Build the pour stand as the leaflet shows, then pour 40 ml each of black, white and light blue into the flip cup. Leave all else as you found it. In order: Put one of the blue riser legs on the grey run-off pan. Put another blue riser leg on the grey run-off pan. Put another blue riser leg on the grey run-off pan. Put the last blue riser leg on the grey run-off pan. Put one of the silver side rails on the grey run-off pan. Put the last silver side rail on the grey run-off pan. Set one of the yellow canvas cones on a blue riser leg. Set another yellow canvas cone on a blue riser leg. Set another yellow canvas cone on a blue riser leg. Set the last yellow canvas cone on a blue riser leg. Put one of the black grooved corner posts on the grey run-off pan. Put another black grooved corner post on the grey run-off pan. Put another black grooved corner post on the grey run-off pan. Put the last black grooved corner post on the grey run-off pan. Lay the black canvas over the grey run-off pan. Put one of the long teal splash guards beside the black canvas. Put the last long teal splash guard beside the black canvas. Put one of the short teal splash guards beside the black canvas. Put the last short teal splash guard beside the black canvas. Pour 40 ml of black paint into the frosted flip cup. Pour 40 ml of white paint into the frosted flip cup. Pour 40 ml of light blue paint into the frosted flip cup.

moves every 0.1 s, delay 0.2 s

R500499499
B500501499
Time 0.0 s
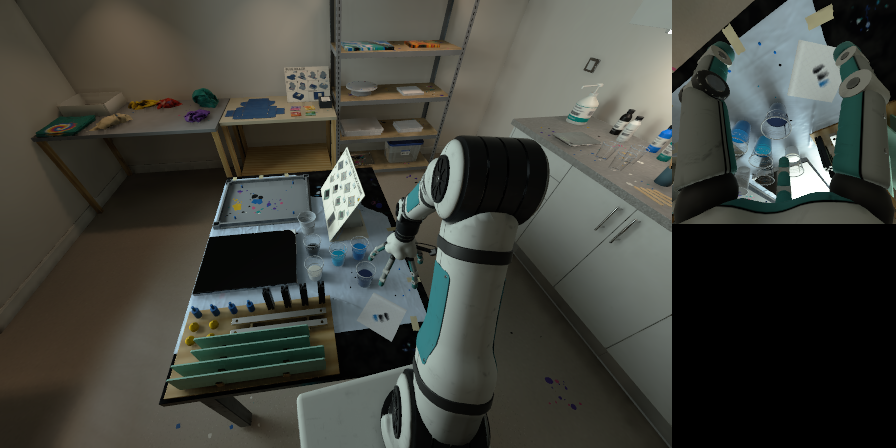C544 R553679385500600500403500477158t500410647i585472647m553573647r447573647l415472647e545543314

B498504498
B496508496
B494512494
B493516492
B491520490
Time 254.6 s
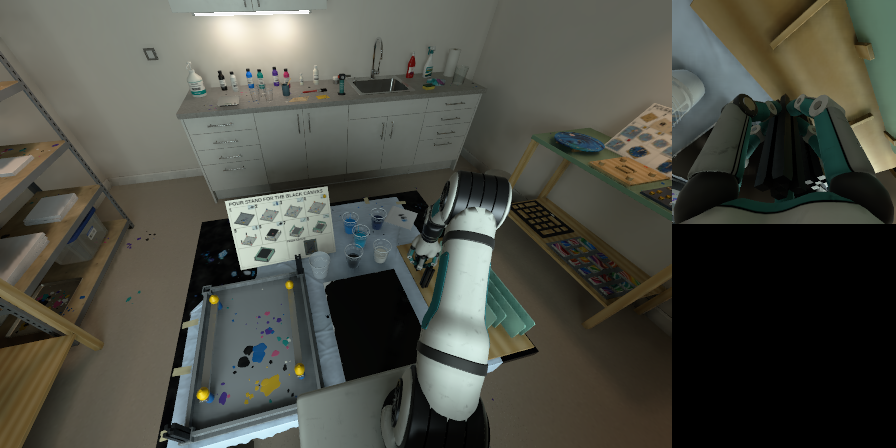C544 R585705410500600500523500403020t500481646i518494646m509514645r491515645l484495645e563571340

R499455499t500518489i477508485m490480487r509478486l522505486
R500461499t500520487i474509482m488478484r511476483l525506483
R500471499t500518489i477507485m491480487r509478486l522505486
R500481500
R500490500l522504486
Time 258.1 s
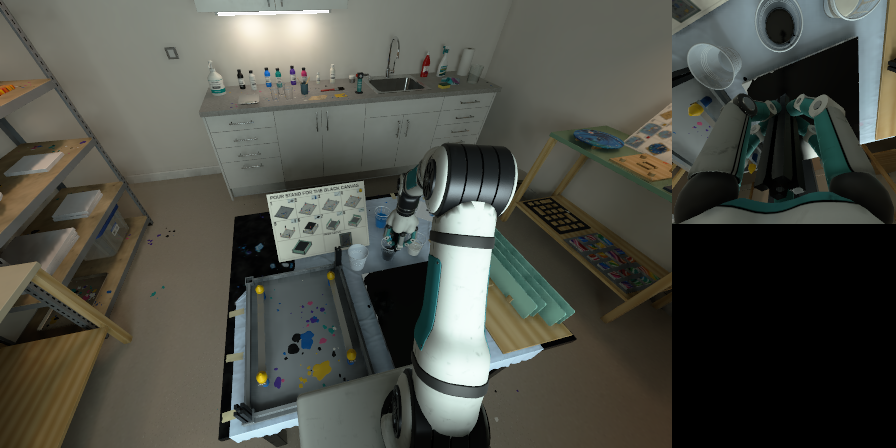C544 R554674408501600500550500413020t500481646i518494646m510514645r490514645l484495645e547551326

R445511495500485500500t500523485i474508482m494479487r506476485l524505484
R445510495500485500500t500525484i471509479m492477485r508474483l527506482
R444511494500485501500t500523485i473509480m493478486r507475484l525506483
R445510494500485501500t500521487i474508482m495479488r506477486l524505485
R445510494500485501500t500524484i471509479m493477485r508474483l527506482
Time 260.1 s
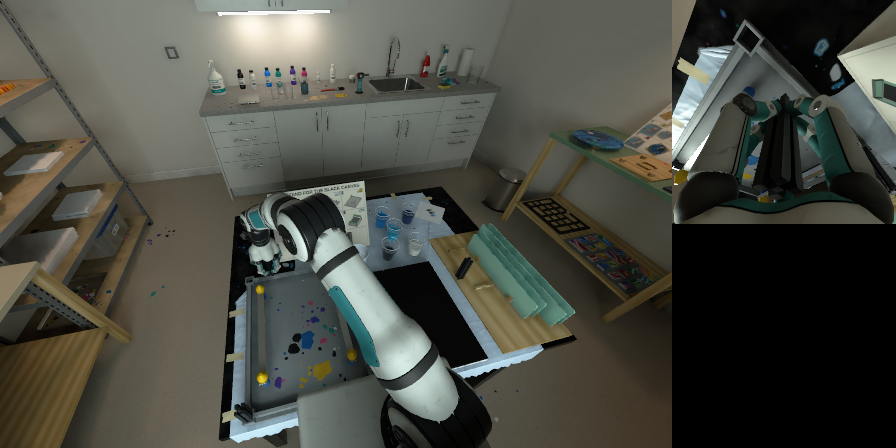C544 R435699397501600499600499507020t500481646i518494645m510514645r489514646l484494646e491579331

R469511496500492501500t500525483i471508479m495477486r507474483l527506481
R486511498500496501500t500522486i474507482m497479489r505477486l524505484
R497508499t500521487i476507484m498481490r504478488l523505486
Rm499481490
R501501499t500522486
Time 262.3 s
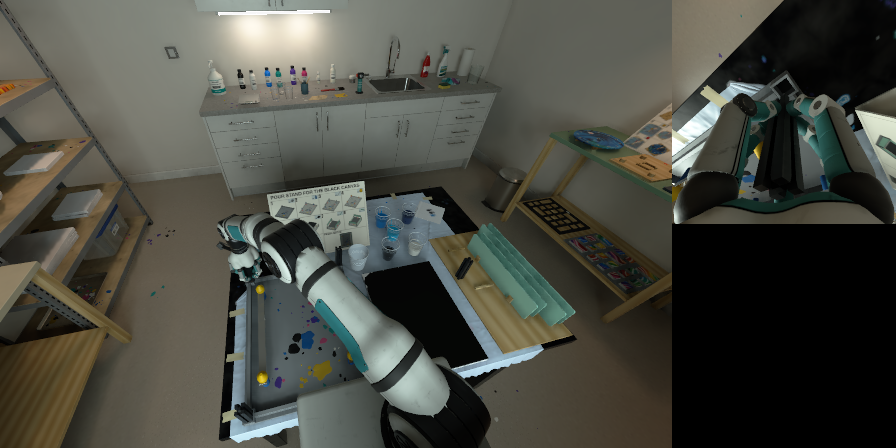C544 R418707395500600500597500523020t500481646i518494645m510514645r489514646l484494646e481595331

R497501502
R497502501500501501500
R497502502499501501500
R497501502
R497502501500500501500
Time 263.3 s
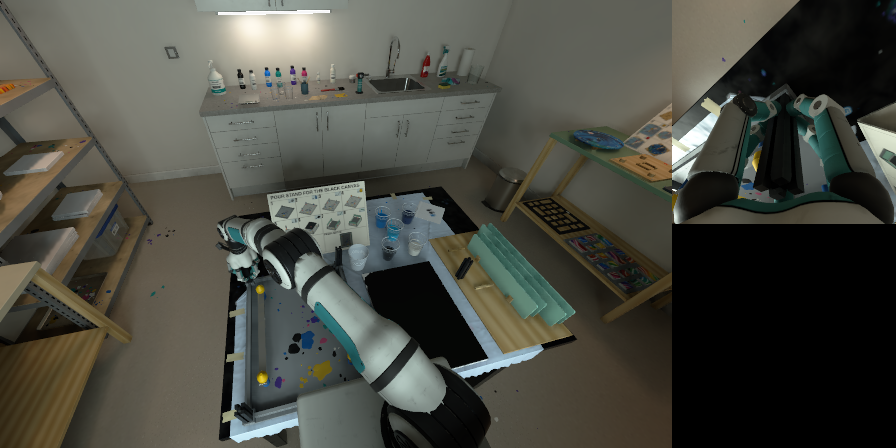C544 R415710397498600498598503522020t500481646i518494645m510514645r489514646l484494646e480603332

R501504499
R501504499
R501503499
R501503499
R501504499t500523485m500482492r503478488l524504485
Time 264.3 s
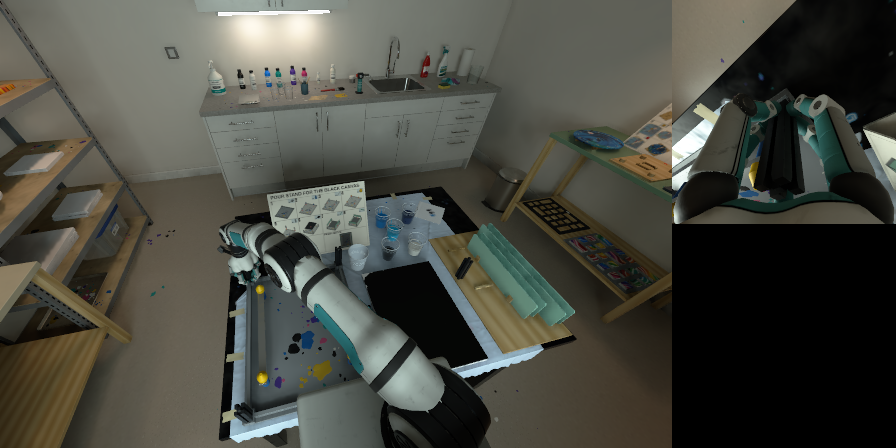C544 R414715398498600499598503522020t500481646i518494645m510514645r489514646l484494646e480606333

Rm494474484l532507476
R501499499
Rr509471480
hold
hold
R501498499
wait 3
Rt500521487i476506484m495482490r507479487l524505485
Rt500506497i492502497m499494498r502493497l508502497
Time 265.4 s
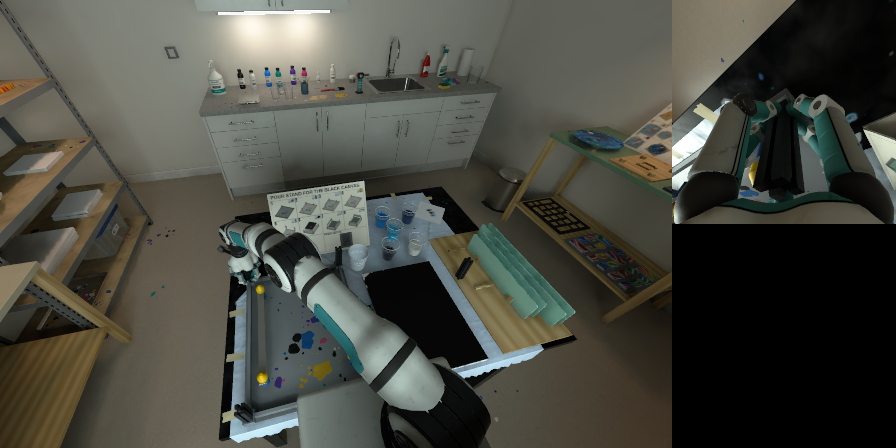C544 R415715397498600498598502522020t500481646i518494645m510514645r490514645l484495645e480606333

Rt500499500i500499500m501500500r499500500l499500500
Rm501500500
Rt500500499i500500499m501500499r499500499l500500499
Rt500500499i500500499m501500499r499500499l500500499
Rt500499499i502500499m502501499r498501499l499499499
Rm502501500
R502497499t500499500i501499500m502501500l499499500
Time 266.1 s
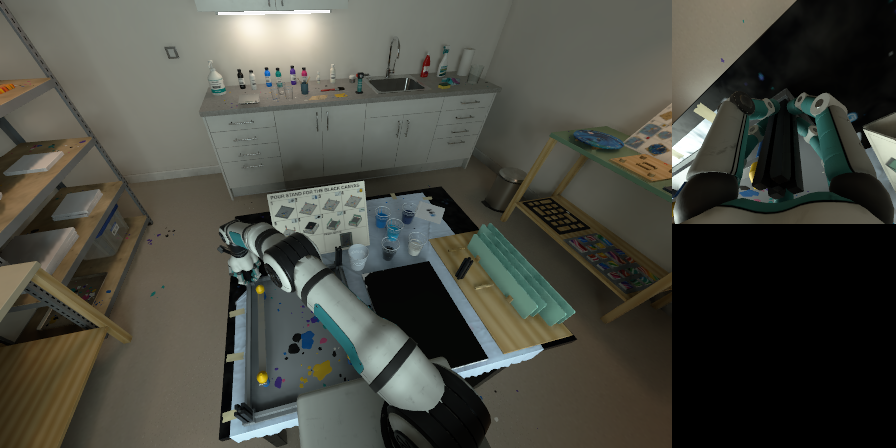C544 R414715397498600498598503522025t500478646i520493646m510516645r489516645l481494646e480606333

R502488499
R501477499t500497500i502499500m502502500r499502500l497499500
R501465499t500493501i506499501m504506501r496506501l492498501
R503458499t500494501i506499501m504506501r496506501l492498501
R507451500500499500500i505499501m504505501r497505501
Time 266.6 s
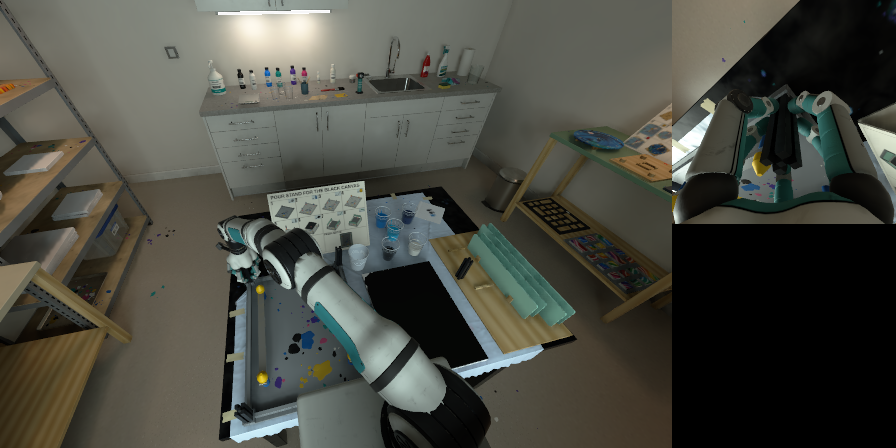C544 R415711397498600498598503522029t500476646i521492645m513517645r487517645l480493645e480603332

R516452500499497500500r498503501
R533465500499494500500
R548481500500490499500l499500500
R556492501500488499500
R557495501500488500500
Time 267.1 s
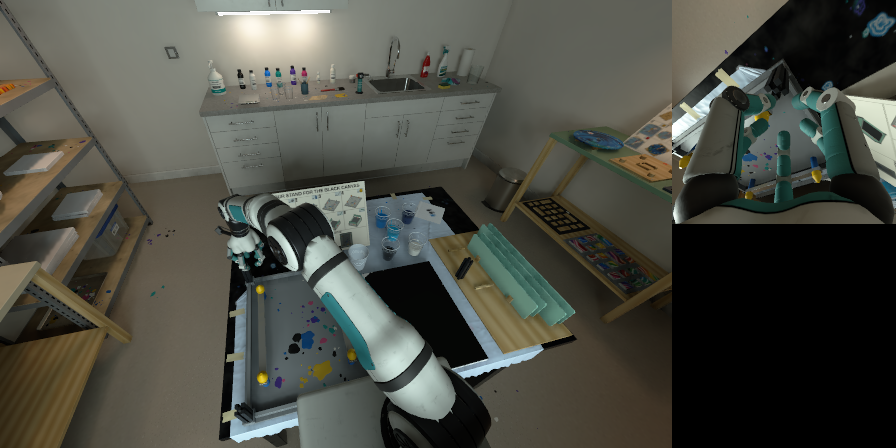C544 R424688398498600498596503528043t500470647i528491646m518524646r483524646l472491646e486584330

R558497501500488500500
R558497501500488499500
R557497501500488499500
R557497501500488500500
R558497501500488500500
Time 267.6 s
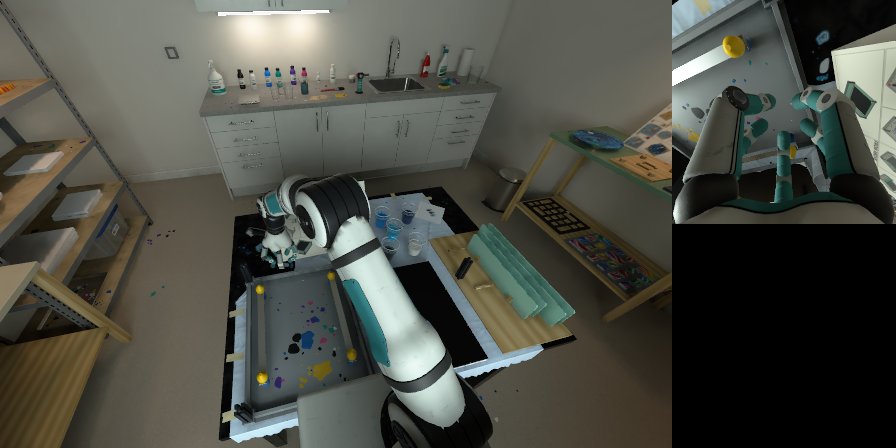C544 R454687399499600498587502549043t500470647i528491646m518524646r482524647l472491646e500567329

R558496501500488499500
R557496501500488499500
R557497501500489499500
R557498501500489499500
R557497501501488500500
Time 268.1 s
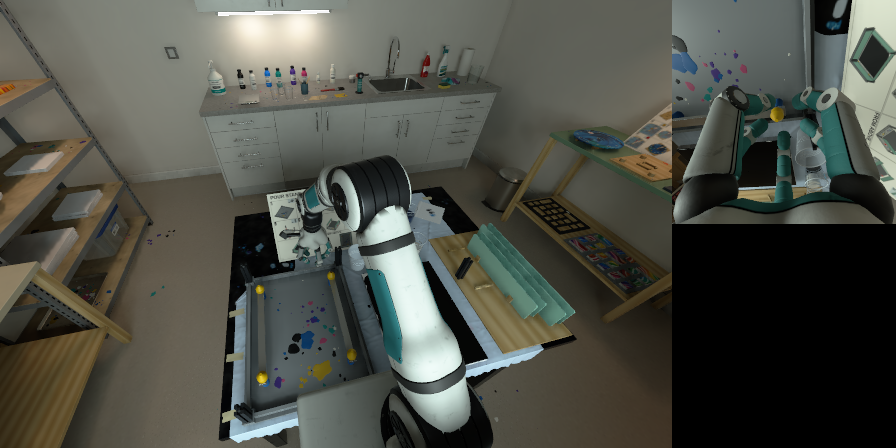C544 R484685400499600498574502567043t500470647i528491646m518524646r482524647l472491646e514558328

R558497501500488500500
R558497501500488499500
R557497501500488499500
R557497501500488500500
R557497501500488500500
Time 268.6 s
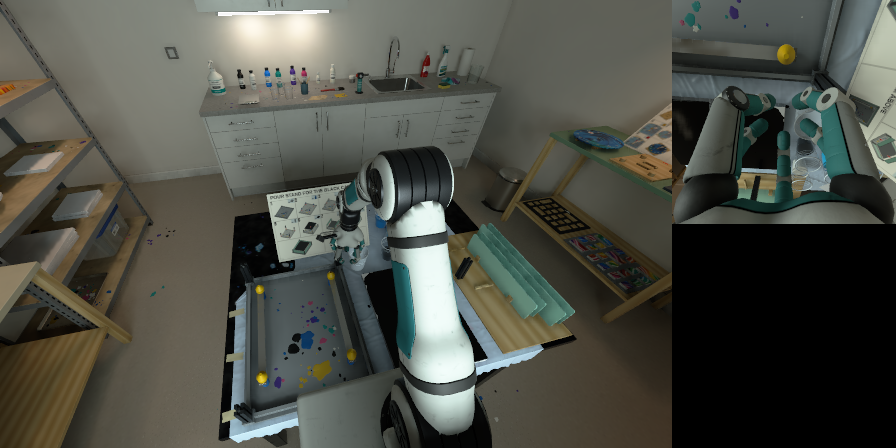C544 R514684401499600498558502582043t500470647i528491646m518524646r482524647l472491646e528554328

R557497501501488499500
R557497501501488499500
R557497501500488499500
R557497501500488499500
R557497501500488500500
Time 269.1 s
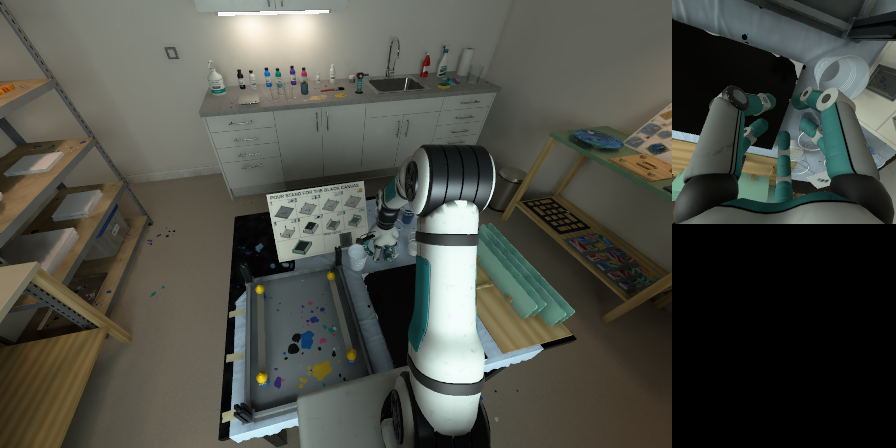C544 R544683402500600499538501592043t500470647i528491646m518524646r482524647l472491646e541552327

R557497501500489500500
R557497501501489499500
R556498500501488499500
R556498500500488500500
R556497501500488500500
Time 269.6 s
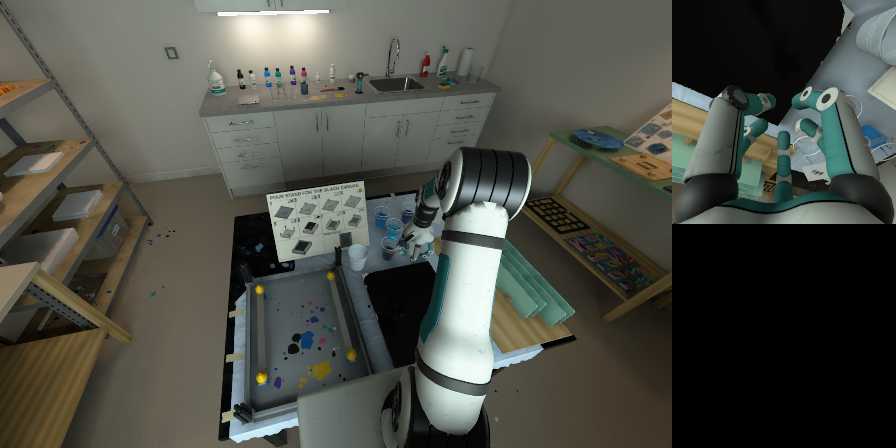C544 R574682403500600499517501598043t500470647i528491646m518524646r482524647l472491646e553554327

R556497501500488499500
R556497501501488499500
R556497500501488500500
R557497501500488500500
R555499501500489499500
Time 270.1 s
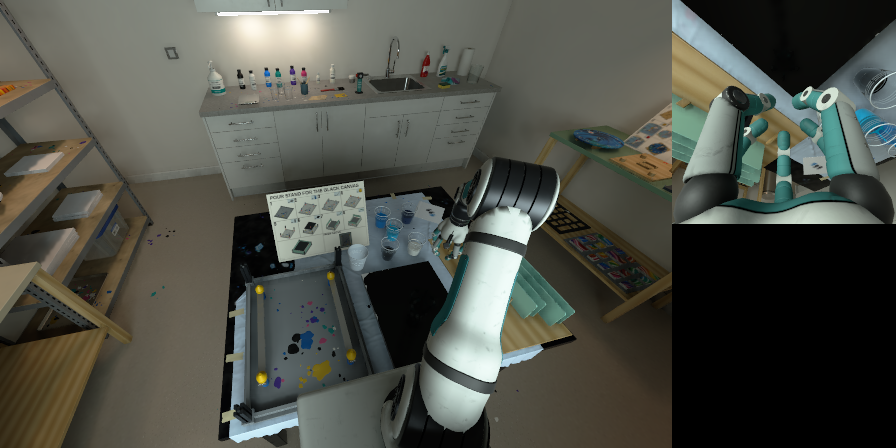C544 R604681404500600500495500600043t500470647i528491646m518524646r482524647l472491646e567559329

R547508501500490499500
R536515500501492499500
R519518499
R506514499
R498508499
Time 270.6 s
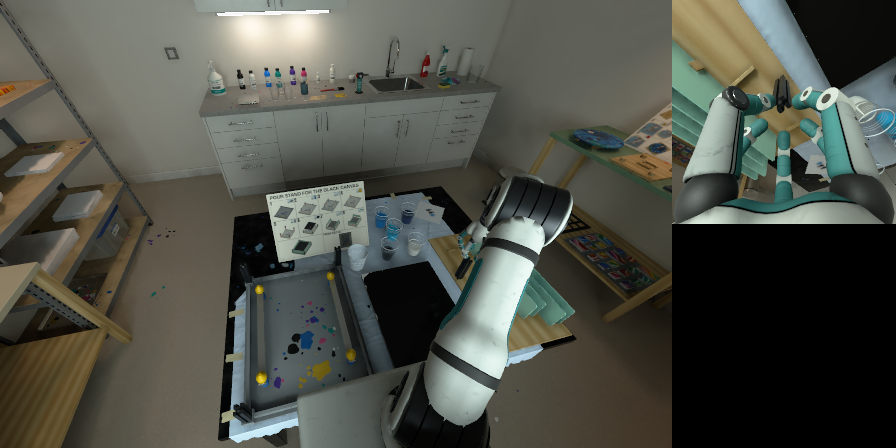C544 R628685405500600500477500597043t500470647i528491646m518524646r482524647l472491646e579570331

R498503499
R499501499500500500500
hold
hold
hold
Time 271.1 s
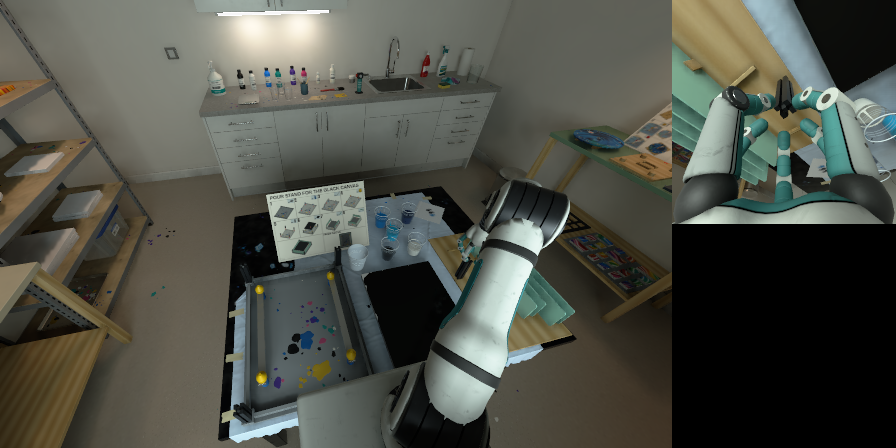C544 R629689405500600500477500597043t500470647i528491646m518524646r482524647l472491646e581573333

hold
hold
R498499499
R497499499
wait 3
R499511499
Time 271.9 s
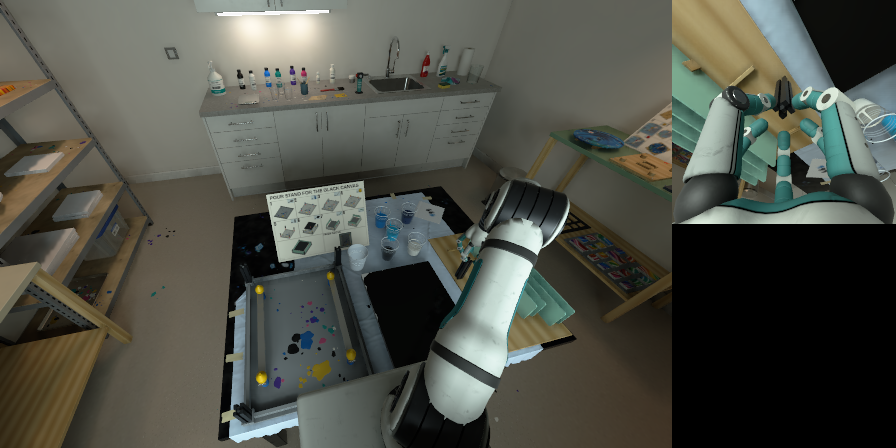C544 R628689405500600500477500597043t500470647i528491646m518524646r482524647l472491646e581572333

R499523499
R499532499
R499535500
R499536499
R499533499
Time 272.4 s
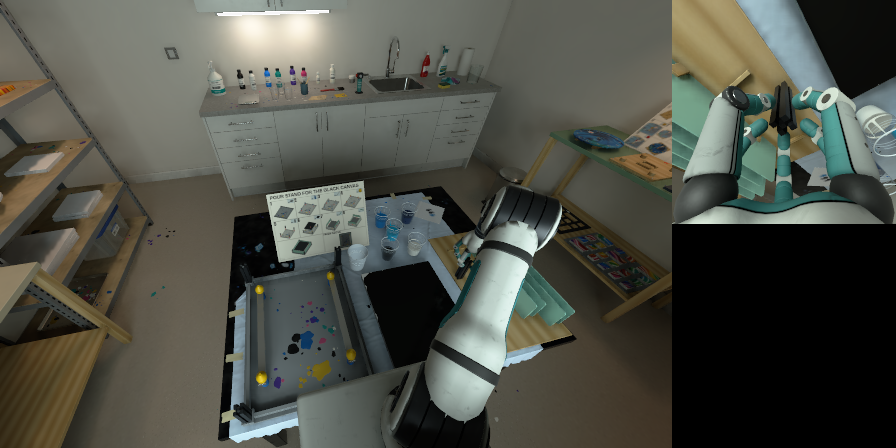C544 R628700405500600500477500597043t500470647i528491646m518524646r482524647l472491646e582577335

R499525499
R499517499
R499507499
R500501499
R500499499
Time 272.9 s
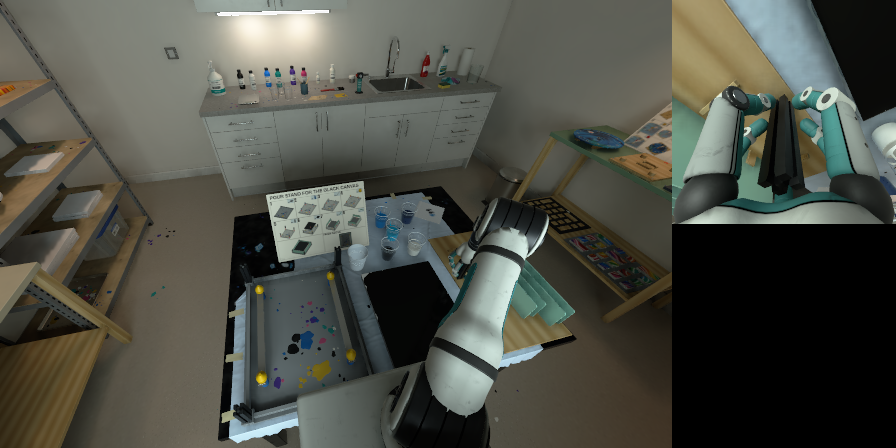C544 R628714405500600500477500597043t500470647i528491646m518524646r482524647l472491646e584587339

Rt500503500i497501500m498498500r502497500l503501500
Rt500507500i494502500m496495500r504495500l506502500
Rt500510500i491503500m494493500r506492500l509503500
Rt500511500i489504500m494491500r507491500l511503500
Rt500505500i495502500m497496500r503496500l505501500
Rt500500499i495502500m500500499r500499500l505502500
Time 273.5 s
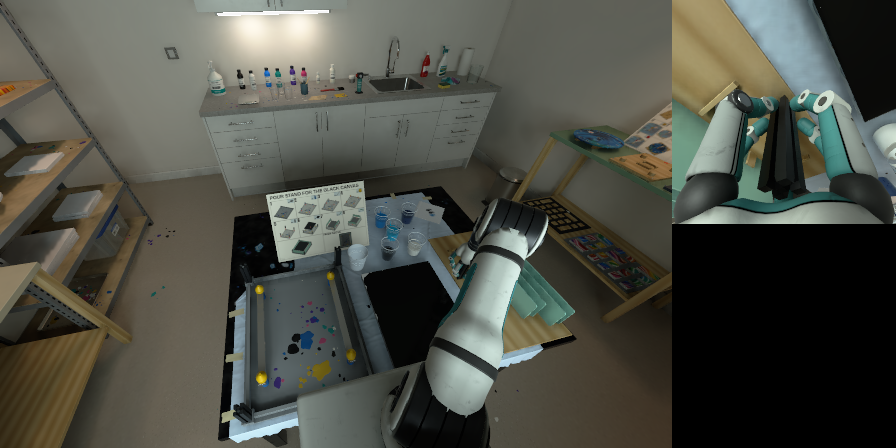C544 R628714405500600500477500597032t500477647i523492647m514520647r486520647l477493647e585587339

Rt500510494i488504493m492489493r508488492l513504493
Rt500520489i476508484m485479484r516478483l524508484
Rt500526484i468510474m480471476r521471474l533510474
Rt500525483i468510474m481472476l533510474
Ri468509475
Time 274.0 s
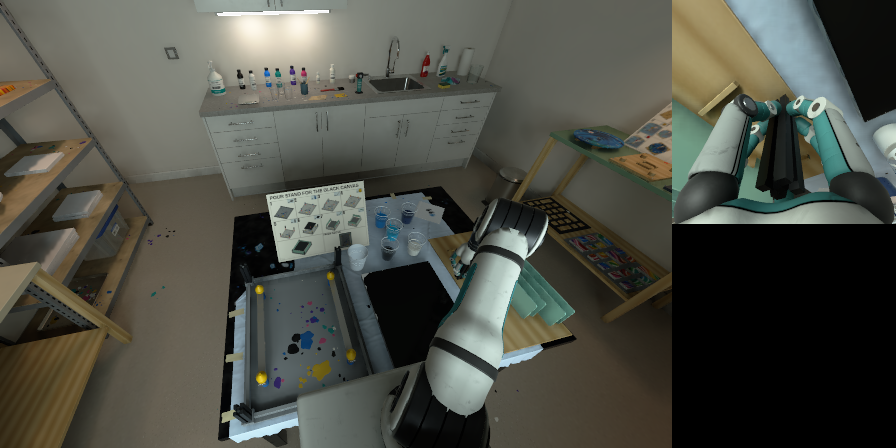C544 R628714405500600500477500597022t500482646i517495646m511516646r490516646l482495647e585587339

Rt500525484m483473477r517472476
hold
hold
R499486499
R499473499
R500460499
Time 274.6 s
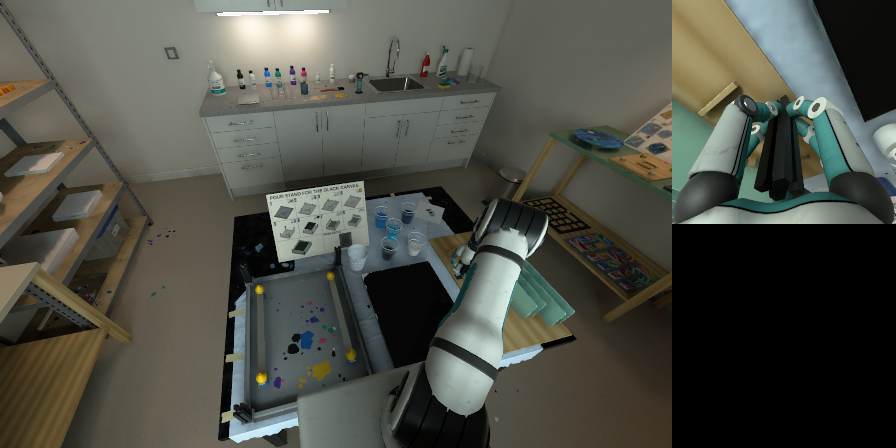C544 R628714405500600500477500597020t500482646i516496646m509515645r491515646l483495646e585587339

R499455499i468508475m484472477r516471476l532509474
R500451499
R499452499
R499455499
R499461499
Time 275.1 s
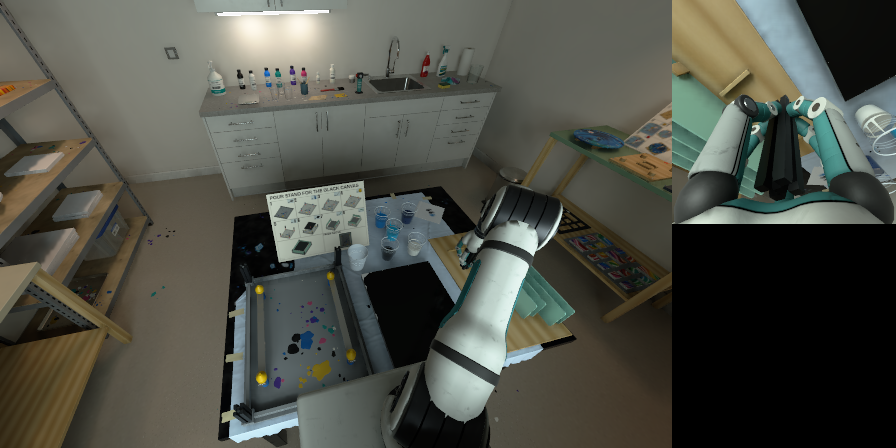C544 R628695405500600500477500597020t500482646i516495646m510515645r491515646l483495646e581575334

R500471499
R500481499m485472477l533508474
R499490499
R499496499
hold
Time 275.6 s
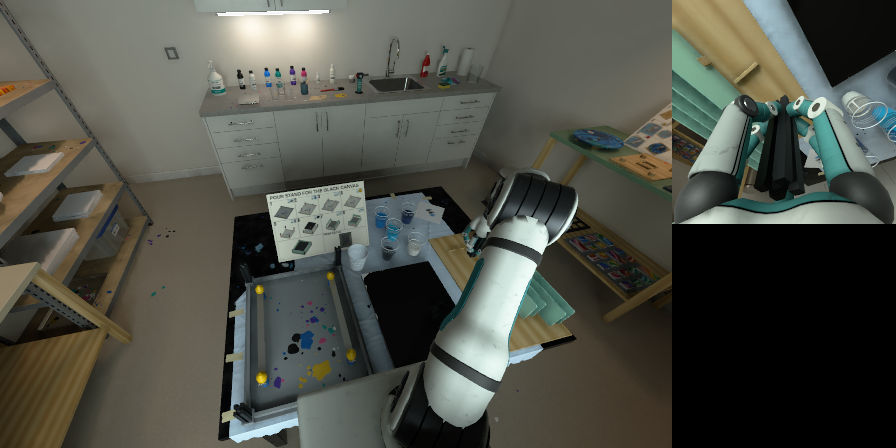C544 R628677405500600500477500597020t500482646i516495646m510515645r491515646l483495646e579567330

Rt500525483m485472478r515471476
hold
B497496500
B492488500
Ri467508474m486472479r514471477l533509474 B485479500
B480471499
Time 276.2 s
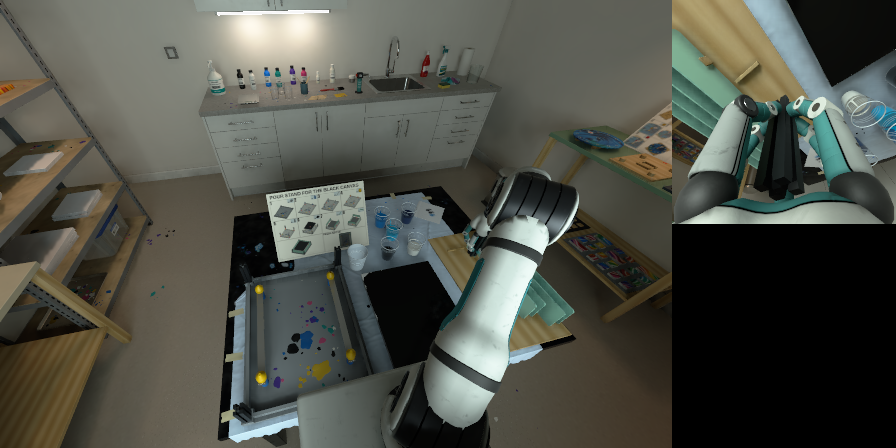C544 R628677405500600500477500597020t500482646i516495646m510515645r491515646l483495646e579567329

B475465499
B472460499
B470457499
B469456499
B469456499
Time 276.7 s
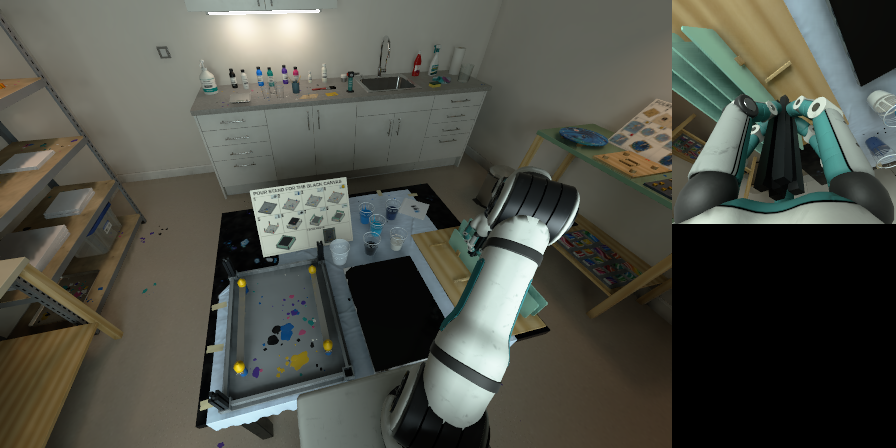C544 R628677405500600500477500597020t500482646i516495646m510515645r491515646l483495646e576567330

B471458499
B474462499
B477467499
Rt500526483m487472480r513471478l533509473 B482474500
B487482500
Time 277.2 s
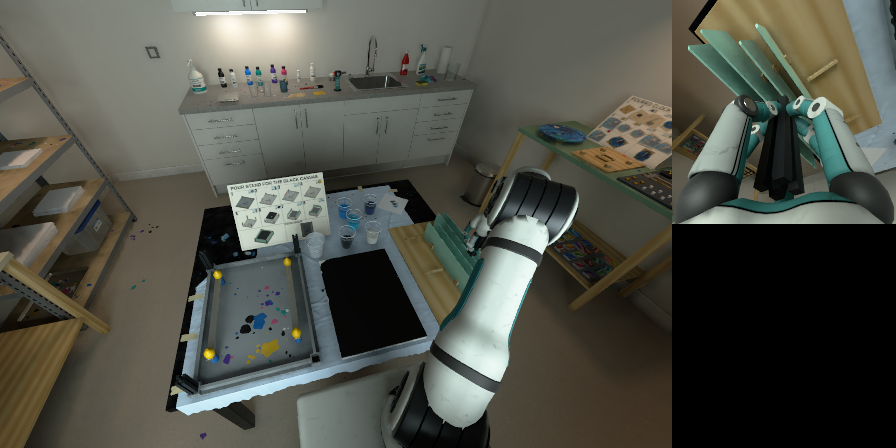C544 R627677405500600500477500597020t500482646i516495646m510515645r491515646l483495646e576567330

B493491500
hold
hold
hold
hold
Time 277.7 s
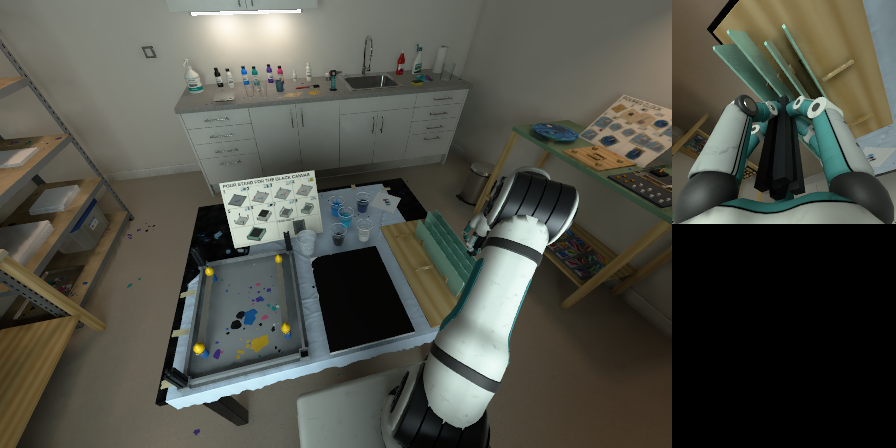C544 R627677405500600500477500597020t500482646i516495646m510515645r490515646l483495646e578567330

hold
hold
Ri467508473m488472480r512471479l534509473
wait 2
R498484498
R493471495
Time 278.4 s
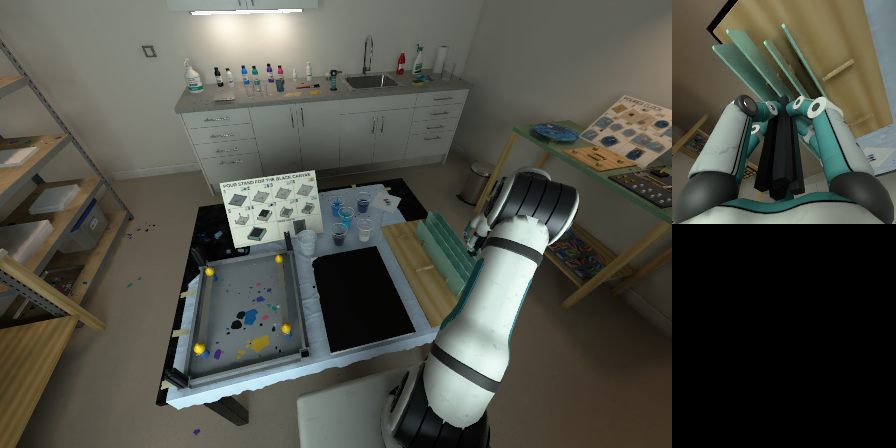C544 R628677405500600500477500597020t500482646i516495646m510515645r490515646l483495646e578567329

R476479487
R458497479
R449508476
R448509475
R449510475
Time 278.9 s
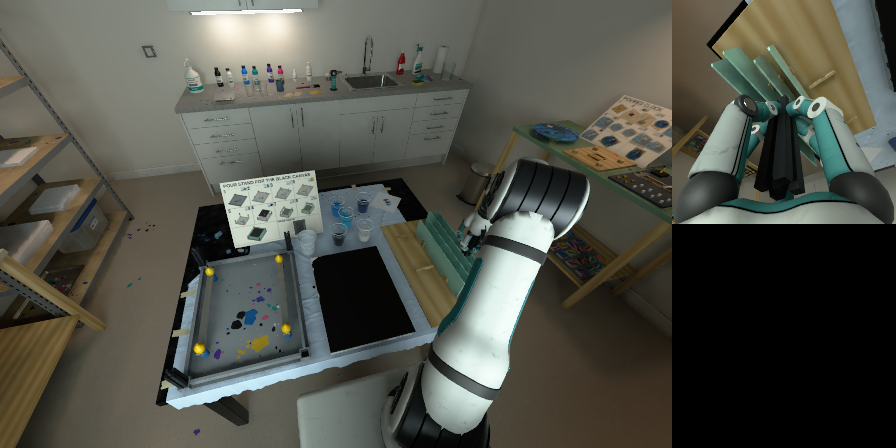C544 R616671399500600500477500597020t500482646i516495646m510515645r490515646l483495646e572558324

R450510475m489472480r511471479l534509472
R450511475
R449511475
R449511475
R450510475
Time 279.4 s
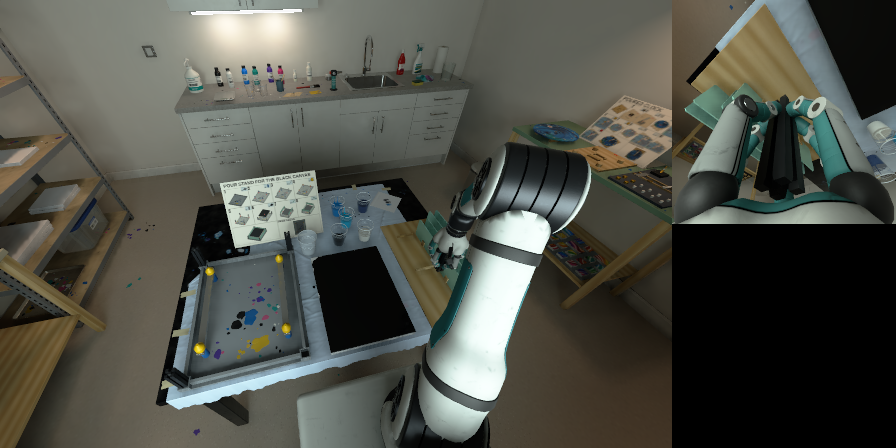C544 R589677387500600500477500597020t500482646i516495646m510515645r490515646l483495646e560547317

R450510475t500526482i466508473m489473481r510471480
R450510475
R450511474
R450511474
R450510475
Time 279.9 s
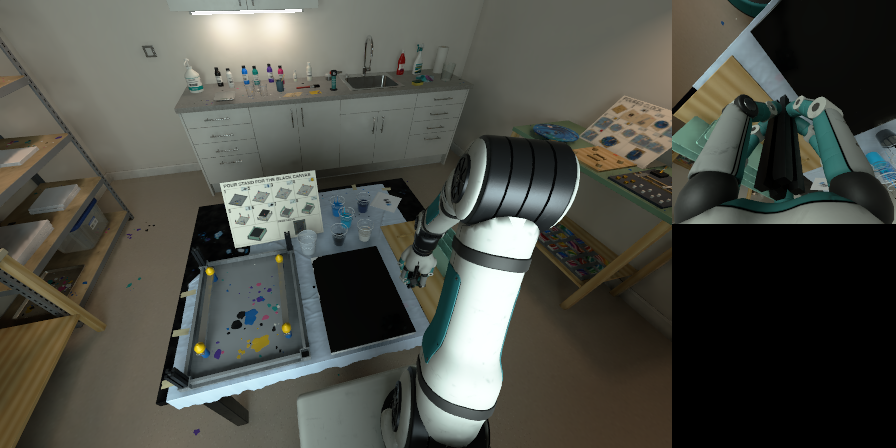C544 R562683374501600500477500597020t500482646i516495646m510515645r490514646l483495646e550542311

R450511476
R450511477
R450511477
R450510477
R449511478i466508472m490473481
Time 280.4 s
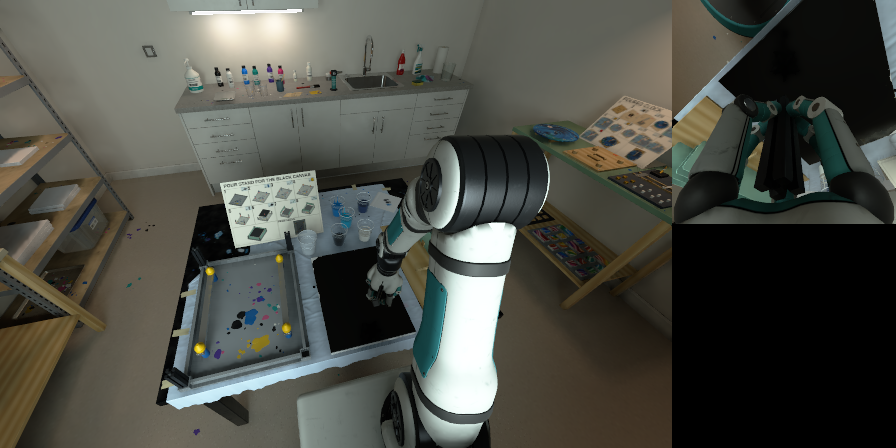C544 R538689362501600500477500597020t500482646i516495646m510515645r490514646l483495646e539540308

R449511479r510472481
R449511479
R449510478
R449511477
R450511475m491473482r509472481l535508471
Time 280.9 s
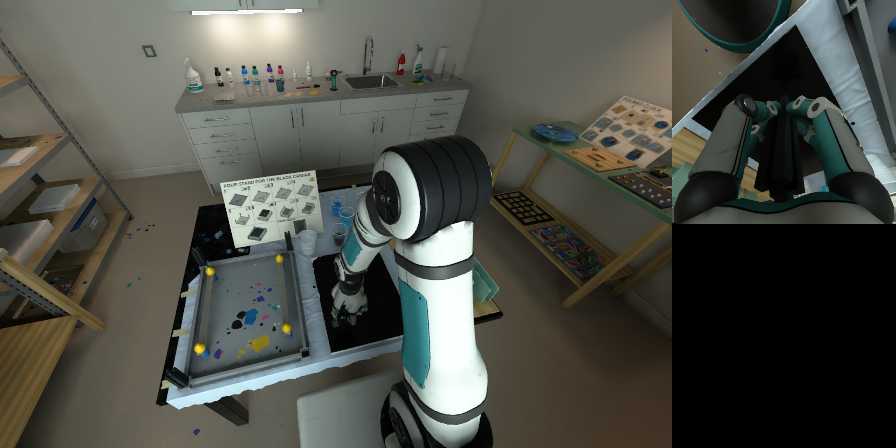C544 R508696349501600500477500597020t500482646i516495646m510515645r490514646l483495646e526541308

R452511473
R455510473
R461511475i466507472l534508472
R474512483
R487512492
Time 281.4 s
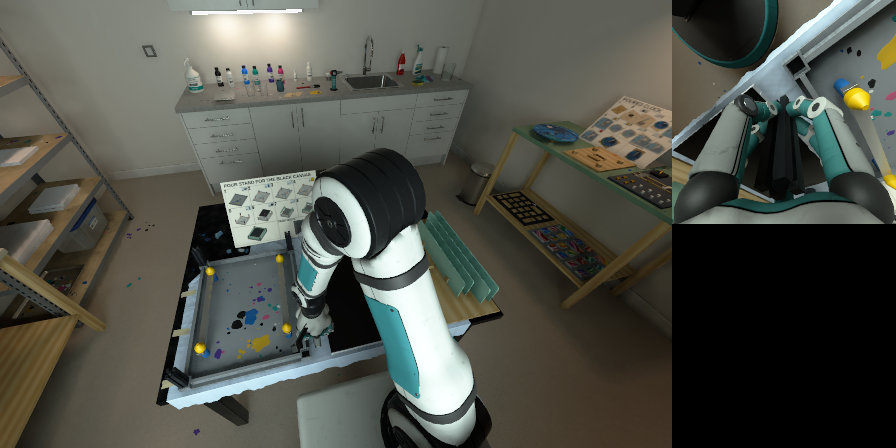C544 R483702336501600500477500597020t500482646i516495646m510515645r490514646l483495646e510544306

R496508498
R500504499
hold
R501500500
hold
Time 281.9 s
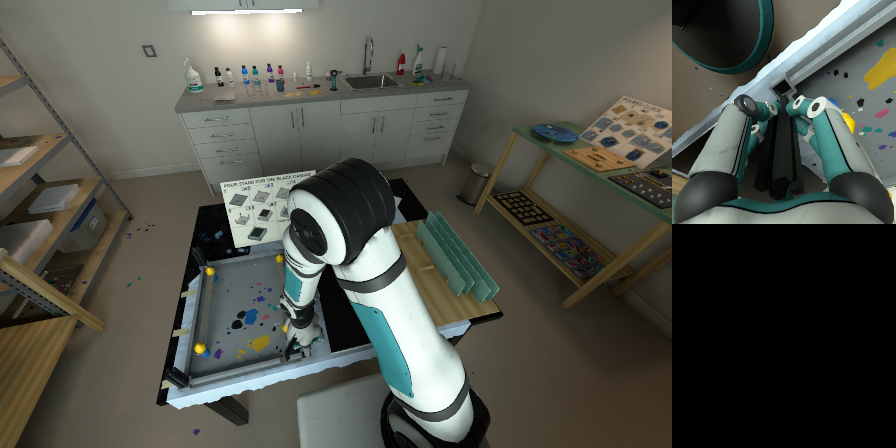C544 R478706332500600500477500597020t500482646i516495646m510515645r490514646l483494646e503548307

hold
Rt500527482i465507472r508472482
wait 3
R502499499
R503499500m492473483
hold
hold
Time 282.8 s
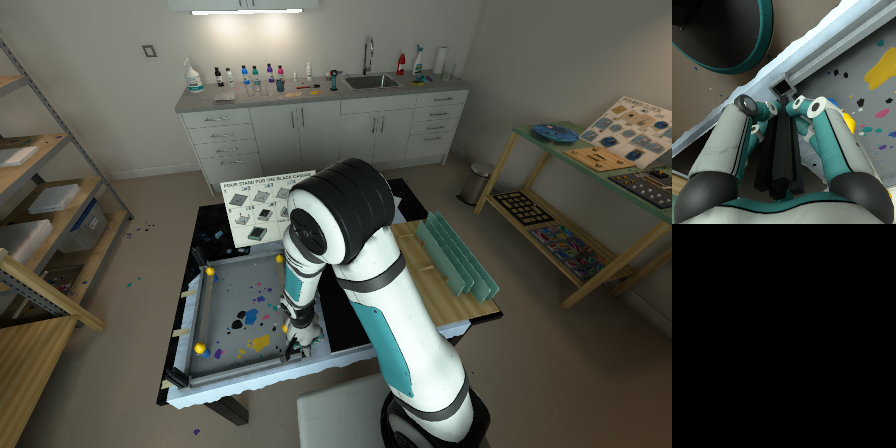C544 R478707332500600500477500597020t500482646i516495646m510515645r490514646l483494646e503548307

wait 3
R501499499
hold
hold
R501500498500499500500m492474483r507473483l535508471
R500501497
R499502496499499500500
R499501496
